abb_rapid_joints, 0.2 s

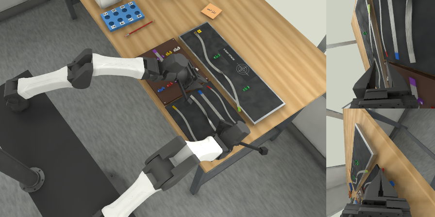R joints -5 53 86 -5 67 -111, 688 -327 818, 70 33 -63, -56 -29 -78, 0. L joints 31 77 32 16 101 98, 688 -86 857, 79 -25 -56, -54 16 -83, 30. Camera 154 -490 1919, 28 35 -89, 78 -63 0
T_ROB_R: MoveAbsJ [-5.1,52.7,85.9,-5.2,66.9,-111.4], vmax, fine, tool0;
T_ROB_R: g_MoveTo 0.0;
T_ROB_L: MoveAbsJ [30.8,77.3,31.7,15.8,100.9,98.0], vmax, fine, tool0;
T_ROB_L: g_MoveTo 29.7;

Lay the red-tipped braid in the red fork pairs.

T_ROB_R: MoveAbsJ [-5.1,52.7,85.9,-5.1,66.9,-111.4], vmax, fine, tool0;
